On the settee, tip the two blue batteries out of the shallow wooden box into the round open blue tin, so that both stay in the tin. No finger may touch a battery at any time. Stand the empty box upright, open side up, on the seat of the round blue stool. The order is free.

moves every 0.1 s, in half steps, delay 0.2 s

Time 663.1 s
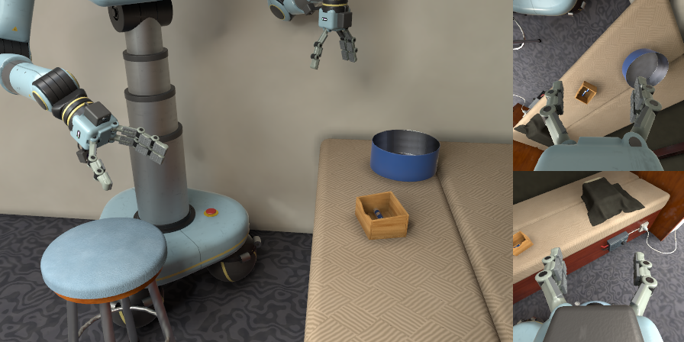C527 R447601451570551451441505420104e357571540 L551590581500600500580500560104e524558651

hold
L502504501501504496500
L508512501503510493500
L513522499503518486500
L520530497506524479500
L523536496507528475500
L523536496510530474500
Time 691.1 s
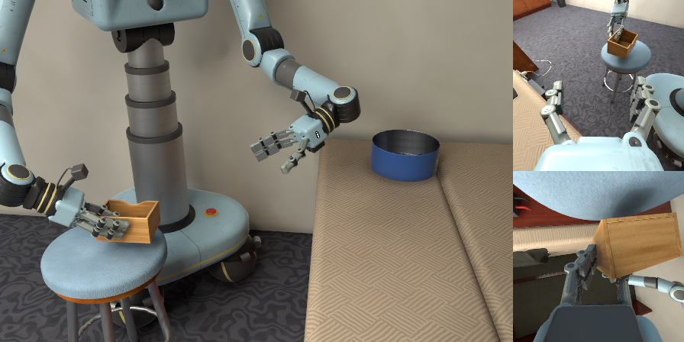C527 R422648478582556515491487599006e346578533 L506623502422541453452508587103e505579590

R436536510500514500500
R460532504500512500500
R482526502500510500500
R496518500500508500500
R502512501500506500500
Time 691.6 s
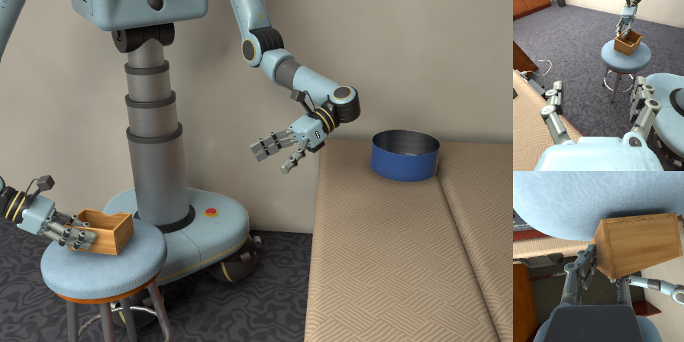C527 R408656480583555505503487599006e339575536 L506623502422541453452508587103e505579590

hold
L500498500
R500508500501500503500
hold
R500508500501500503525
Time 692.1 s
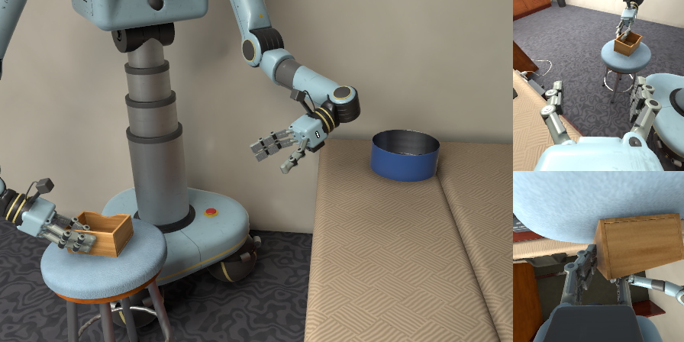C527 R408657480584555503505487599005e340576537 L506623502422541453452508587103e505579590

hold
R502504501
hold
hold
L500500500
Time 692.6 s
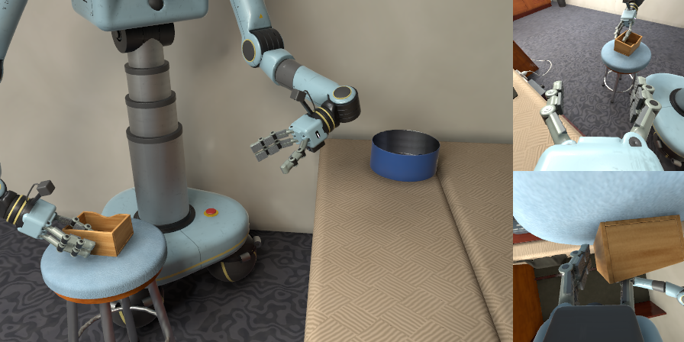C527 R408658480583555503505487599031e340576537 L506623502422541453452508587103e505579590

R497498501500500500540
R488488504500500500540
R474476507500500500540
R460460511500500500540
R451444512500500500540
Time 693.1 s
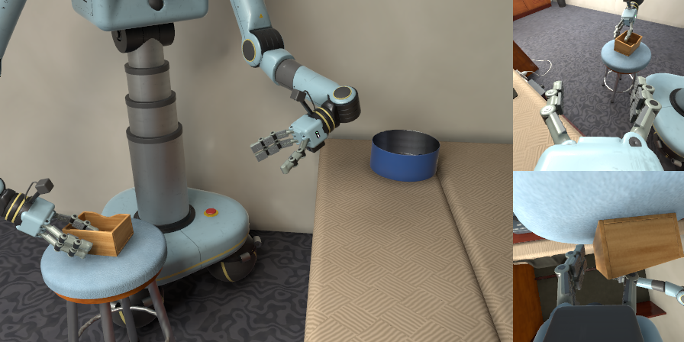C527 R405656481583556503505487599058e337574537 L506623502422541453452508587103e505579590

R448432513500500500532
R449426515
R459436512
R471452508
R486474503
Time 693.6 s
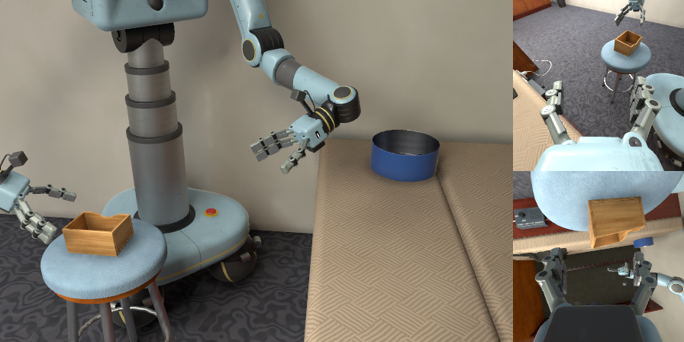C527 R394640483583556503505487599104e318557536 L506623502422541453452508587103e505579590

hold
hold
hold
hold
hold
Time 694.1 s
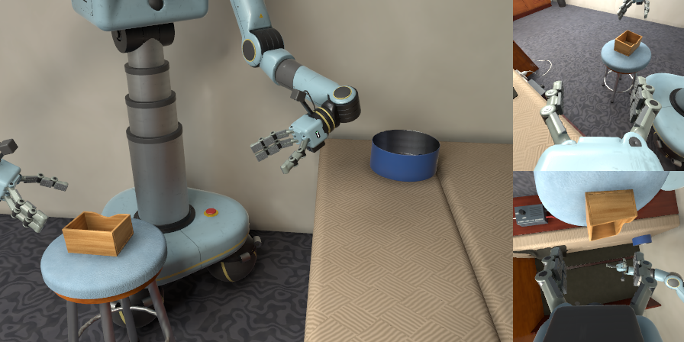C527 R392637484583556503505487599104e315553535 L506623502422541453452508587103e505579590

hold
hold
hold
hold
hold
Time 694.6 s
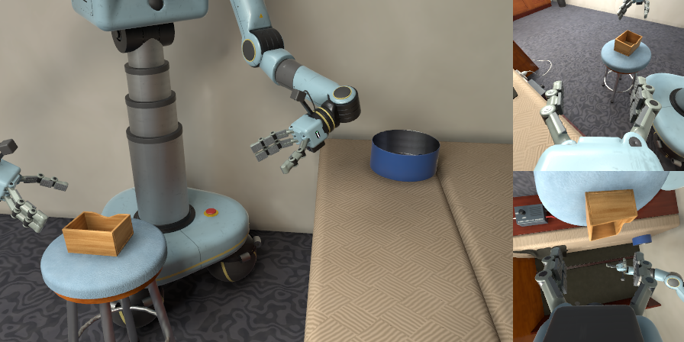C527 R392637484583556503505487599104e315553535 L506623502422541453452508587103e505579590

done
